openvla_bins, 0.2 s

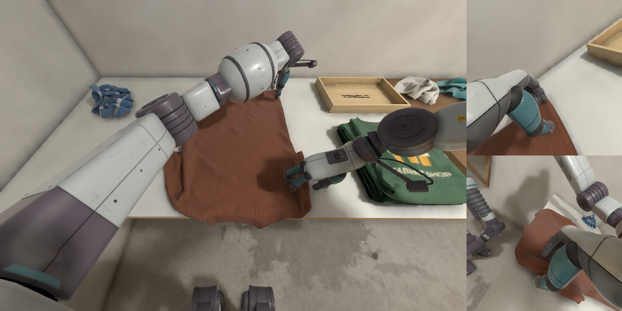R 221 92 490, -5 56 82, -100 -6 -3, 52, tips 21 22 153, 30 94 155, 6 94 155. L 210 -316 775, 0 55 84, -9 83 -54, 56, tips 22 -20 153, 30 -96 155, 6 -96 154. Base. Head 0 55. Camera 492, 0 -57 -82

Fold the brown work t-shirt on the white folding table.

128 129 130 128 127 129 111 128 128 128 128 128 128 128 128 128 128 130 130 128 128 128 119 128 128 128 128 128 128 128 128 128 128 128 128 128 128
